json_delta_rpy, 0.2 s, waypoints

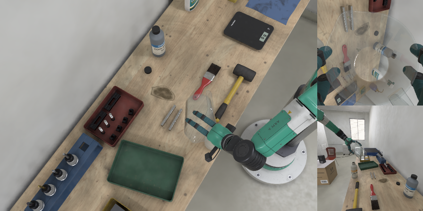R 491 -369 336, -24 -71 -66, 9 -69 72, 110, tips 18 -62 147, 18 65 147, -18 59 147, -18 -56 147. Camera 841 -238 1409, -29 -27 -92, -55 83 -7

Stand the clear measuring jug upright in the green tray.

{"arm": {"position": {"x": 26.1, "y": -10.2, "z": 3.3}, "rotation": {"roll": 0.2, "pitch": -9.5, "yaw": -3.0}, "grip": 0.76, "thumb": {"thumb_x": -0.3, "thumb_y": 31.5, "thumb_z": 0.9}, "index": {"index_x": 1.0, "index_y": -47.0, "index_z": 0.0}, "middle": {"middle_x": 1.0, "middle_y": -47.0, "middle_z": -4.0}, "ring": {"ring_x": 1.0, "ring_y": 42.0, "ring_z": -4.0}}}
